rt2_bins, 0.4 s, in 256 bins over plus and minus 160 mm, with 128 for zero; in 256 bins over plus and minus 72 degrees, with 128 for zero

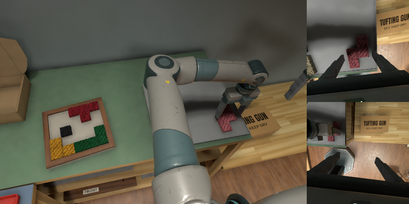R 449 -289 268, 0 0 -100, 0 -100 0, 128. L 524 -101 59, 0 0 -100, 10 -99 0, 100. Base. Camera 78 331 813, 58 -11 -81, -13 -99 4

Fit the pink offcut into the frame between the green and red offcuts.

0 128 128 128 128 128 128 0 129 128 108 128 128 127 55 128 128 128
